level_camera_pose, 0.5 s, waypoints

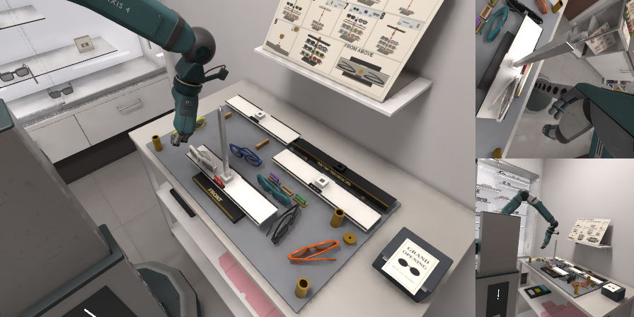R -174 469 570, -46 77 45, 0 50 -87, 21, tips 15 29 124, 21 65 125, 4 65 125. Base. Camera 712, -2 71 70, 100 3 0
R456617393454577545500550413021t500500500i500500500m500500500 B500500500

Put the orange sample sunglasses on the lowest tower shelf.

R457617392454577545500550414021 B406500501
